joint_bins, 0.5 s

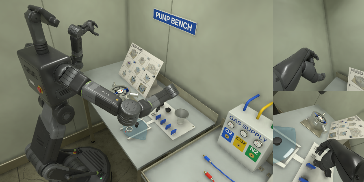R joints 34 72 -37 77 -67 79 96, 396 -456 83, 0 1 -100, 23 97 1, 22, tips 15 29 125, 23 65 125, 6 65 125, -10 41 66, -21 39 60. L joints 54 3 -29 132 -33 -115 49, 468 158 429, 76 0 -65, -50 -64 -59, 34, tips 15 -13 124, 15 -81 126, 6 -43 74, -10 -41 66, -21 -39 60. Torso joints 389. Base. Camera -375 -1004 910, 60 55 -59, 68 -74 0

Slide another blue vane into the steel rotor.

129 118 126 102 124 133 108 58 128 128 128 128 128 128 128 128 128 128 128 128 128 128 128 128 128 128 128 128 128 128 89 128 128 128 128 128 128 128 128 128 128 128 128 128 128 128 128 128 128 128
